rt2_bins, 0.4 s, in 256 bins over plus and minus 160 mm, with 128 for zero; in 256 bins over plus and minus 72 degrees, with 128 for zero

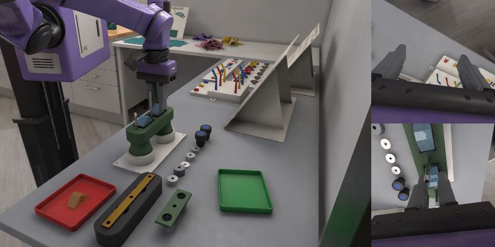R 406 -244 980, 0 0 -100, -95 32 0, 21. L 345 98 1114, 0 0 -100, 0 100 0, 94. Base. Camera 546 -909 1269, -8 89 -46, 99 10 2

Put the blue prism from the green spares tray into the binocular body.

0 128 128 124 128 128 128 214 128 128 128 128 128 128 0 128 128 128
